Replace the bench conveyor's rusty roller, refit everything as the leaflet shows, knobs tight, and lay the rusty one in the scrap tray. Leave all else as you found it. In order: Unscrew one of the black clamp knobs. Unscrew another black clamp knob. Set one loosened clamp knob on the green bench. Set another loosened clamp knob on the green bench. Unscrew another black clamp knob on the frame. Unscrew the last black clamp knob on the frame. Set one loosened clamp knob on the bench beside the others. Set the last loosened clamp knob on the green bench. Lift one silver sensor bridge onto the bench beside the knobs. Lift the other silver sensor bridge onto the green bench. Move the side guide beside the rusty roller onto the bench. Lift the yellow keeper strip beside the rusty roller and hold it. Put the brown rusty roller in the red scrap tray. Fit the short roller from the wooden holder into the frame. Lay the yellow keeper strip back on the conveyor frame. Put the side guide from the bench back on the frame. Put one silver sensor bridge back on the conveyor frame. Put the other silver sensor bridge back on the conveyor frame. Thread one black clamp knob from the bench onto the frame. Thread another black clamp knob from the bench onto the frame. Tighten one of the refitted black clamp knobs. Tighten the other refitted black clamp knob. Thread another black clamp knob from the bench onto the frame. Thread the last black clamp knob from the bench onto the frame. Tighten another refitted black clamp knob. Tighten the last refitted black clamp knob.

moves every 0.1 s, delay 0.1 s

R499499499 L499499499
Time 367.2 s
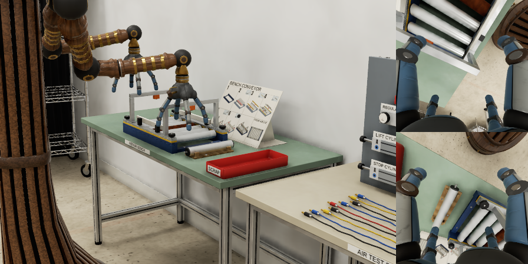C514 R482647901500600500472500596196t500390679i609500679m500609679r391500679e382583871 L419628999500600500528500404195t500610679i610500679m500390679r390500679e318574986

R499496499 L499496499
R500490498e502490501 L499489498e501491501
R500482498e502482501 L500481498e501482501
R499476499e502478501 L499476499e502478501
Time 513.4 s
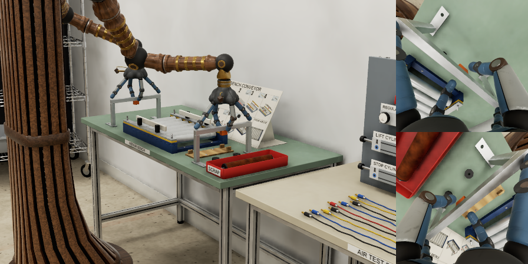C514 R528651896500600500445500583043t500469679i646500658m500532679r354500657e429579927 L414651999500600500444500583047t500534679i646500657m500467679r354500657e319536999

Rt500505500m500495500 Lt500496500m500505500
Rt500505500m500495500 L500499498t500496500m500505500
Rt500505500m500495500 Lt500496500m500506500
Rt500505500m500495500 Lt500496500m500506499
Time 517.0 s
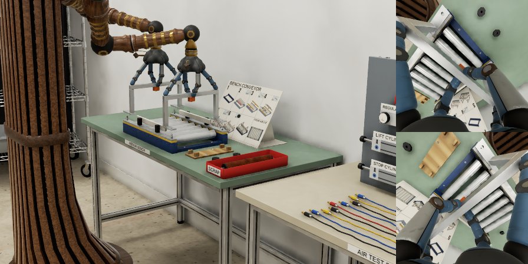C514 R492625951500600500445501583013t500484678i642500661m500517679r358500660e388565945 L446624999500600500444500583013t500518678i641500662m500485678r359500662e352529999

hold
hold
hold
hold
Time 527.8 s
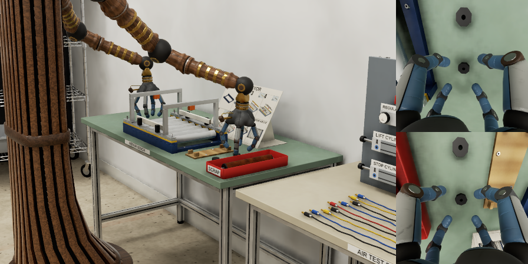C514 R545675900493599510520492598088t500441679i548500679m500548679r451500679e455570920 L433675999507599489402509519088t500559679i549500679m500451679r451500679e337558999

Rt500505500m500499500 Lt500489500
Rt500508498i485500496m500486496r515500496 Lt500494498i486500496m500514496r514500496
Rt500503500i499500500m500499500r501500500 Lt500499500i499500500m500501500r501500500
R499499498t500507498i494500498m500493498r507500498 Lt500498500i497500499m500503499r503500499
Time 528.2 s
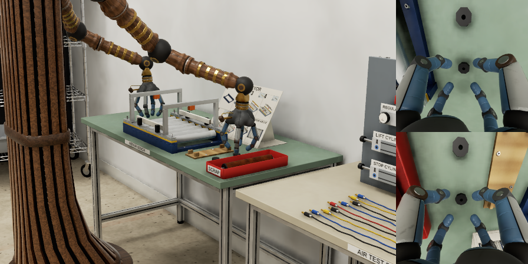C514 R545675900493599510520491598070t500452678i540500677m500541677r459500678e455570920 L433675999507599489402509519068t500547678i541500677m500459677r459500677e337558999

Rt500502501i507500502m500506502r494500502e505496500 Lt500488497i488500495m500512495r512500495
Lt500500501i504500501m500496501r496500501
Rt500499501 Lt500502501r494500502
hold
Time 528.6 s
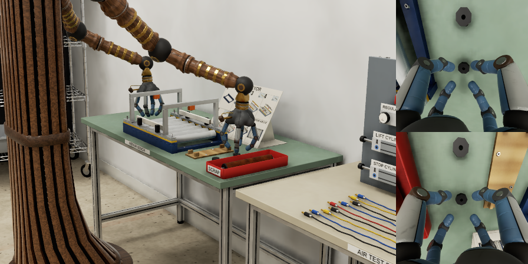C514 R545675900493599510520491598070t500455679i545500679m500544679r456500679e456569921 L433675999507599489402509519061t500543678i538500676m500462676r462500676e337558999

Rr499500500
R498503499t500505500i495500500m500495500r505500500 L499502498t500496500i496500500m500504500r504500500
R497509499 L499508498
R497513499t500505500i495500500m500495500r505500500 L499512498t500496500
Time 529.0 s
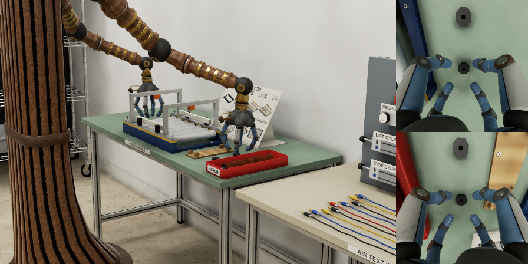C514 R545677900493599510520492598065t500458679i543500679m500542679r458500679e455570920 L433677999507599489402509519065t500543679i542500679m500458679r458500679e338559999

R498513499501501501500t500505500i495500500m500495500r506500500 L499512498501500501500t500496500i496500500m500504500r504500500
R498511498t500505500i495500500m500495500r505500500 L499510499t500496500i496500500m500504500r504500500
R499509498500500500500t500505500i495500500m500495500r506500500 L499508498t500496500i496500500m500504500r504500500
R499507498t500505500i494500500m500495500r506500500 L499506498t500496500i496500500m500504500r504500500
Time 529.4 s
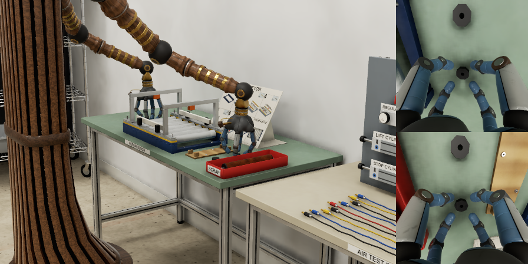C514 R544682900492599510520491598053t500464679i537500679m500537679r464500679e456572918 L432682999506599490402508519056t500538679i538500678m500462678r462500678e340561999

R499505499t500505500i495500500m500495500r506500500 L500504498t500496500i496500500m500504500r504500500
Rt500505500i494500500m500495500r505500500 L500502499t500496500i496500500m500504500r504500500
R499503500t500504500i494500500m500495500r505500500 Lt500496500i496500500m500504500r504500500
Rt500504500i494500500m500495500r505500500 Lt500496500i496500500m500504500r504500500
